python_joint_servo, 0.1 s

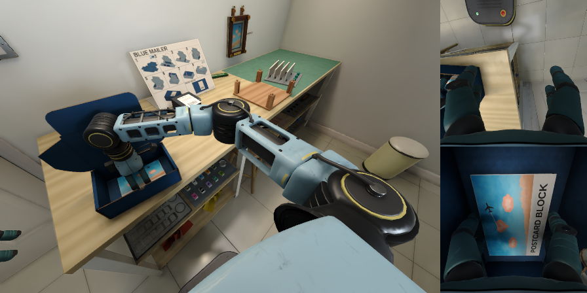R joints 86 8 -89 74 86 -90 -114, 499 18 818, 0 -1 -100, -100 1 0, 108, tips 19 -61 133, 19 62 133, -19 62 133, -19 -61 133. L joints 87 77 -63 121 106 -106 -43, 377 292 960, 0 -11 -99, 0 99 -11, 112, tips 19 66 131, 19 -66 131, -19 -66 131, -19 66 131. Torso joints 573. Base. Head -36 47. Camera 118 -45 1273, 55 -40 -73, -59 -81 0
right.servo_j([1.508, 0.143, -1.553, 1.289, 1.503, -1.565, -1.983])
right.gripper.move(0.108)
right.move_thumb(0.019, -0.061, 0.133)
right.move_index(0.019, 0.062, 0.133)
right.move_middle(-0.019, 0.062, 0.133)
right.move_ring(-0.019, -0.061, 0.133)
left.servo_j([1.516, 1.344, -1.107, 2.109, 1.853, -1.850, -0.749])
left.gripper.move(0.112)
left.move_thumb(0.019, 0.066, 0.131)
left.move_index(0.019, -0.066, 0.131)
left.move_middle(-0.019, -0.066, 0.131)
left.move_ring(-0.019, 0.066, 0.131)
torso.move(0.573)
base.move(0.000, 0.000, 0.000)
head.move(-0.630, 0.818)

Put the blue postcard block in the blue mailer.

right.servo_j([1.520, 0.147, -1.543, 1.298, 1.511, -1.580, -1.978])
right.move_ring(-0.019, -0.061, 0.132)
left.move_middle(-0.019, -0.066, 0.130)
